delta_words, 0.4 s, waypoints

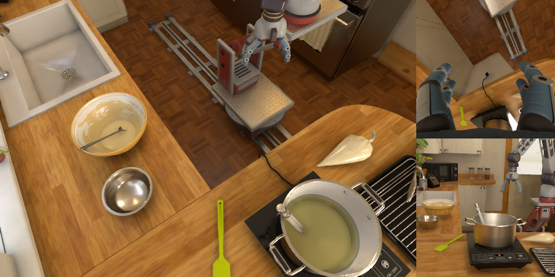R 162 621 690, 0 100 0, 100 0 7, 124, tips 18 -70 147, 18 69 147, -18 69 147, -18 -69 147. Base. Camera 875, -5 86 51, 100 5 0

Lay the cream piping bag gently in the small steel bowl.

R right 116 down 30 near 87 cw 23 tipright 1 open 1t500500500i500500500m500500500r500500500
